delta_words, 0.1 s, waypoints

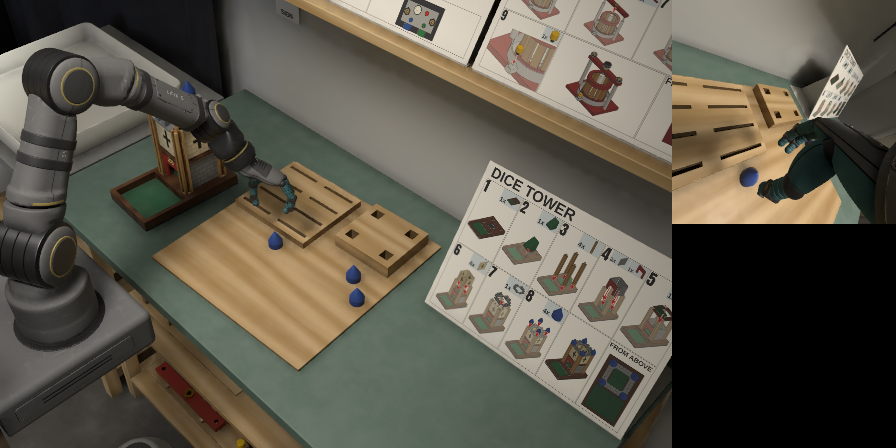R -132 1006 1149, -2 100 1, 97 2 -23, 51, tips 13 8 105, 20 71 105, 5 71 105. Base. Camera 1119, 0 68 73, 100 0 0

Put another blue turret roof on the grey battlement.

R right 4 down 36 near 10 cw 6 close 1t500500500i500500500m500500500 B500499500
